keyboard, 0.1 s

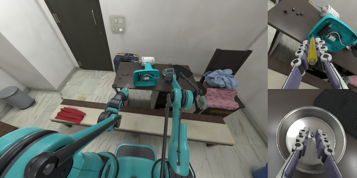R 399 728 844, 30 67 68, 92 0 -40, 17. L -57 584 507, 19 42 88, 67 -72 20, 14. Camera 766, 0 77 64, 100 0 0

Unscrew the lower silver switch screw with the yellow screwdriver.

R> a1 r10 s4 L> d6 f3 w2 e2 j6 x14
